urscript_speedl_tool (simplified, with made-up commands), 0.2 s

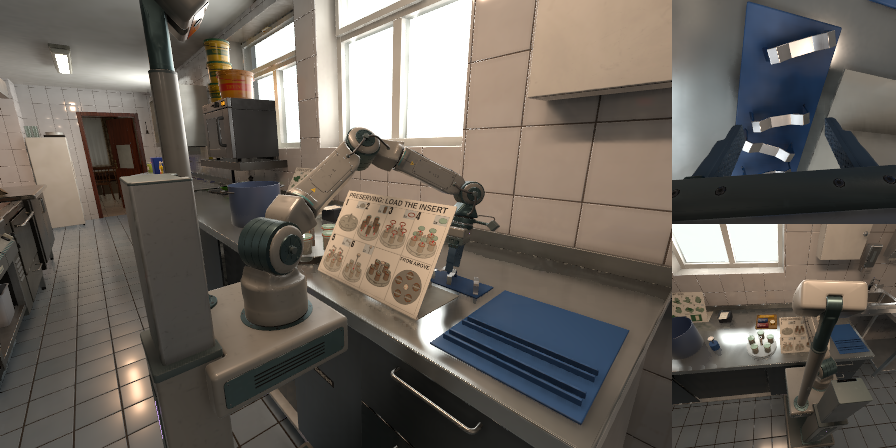R 350 374 904, -17 98 -9, -55 -17 -82, 82. Base. Camera 429, -1 25 97, 100 3 0

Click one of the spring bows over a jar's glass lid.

speedl(in_tool([0.007, -0.013, 0.076, 0.00, 0.00, 0.00]), a=5)
rq_move(64)
set_base([0.000, 0.000, 0.00])
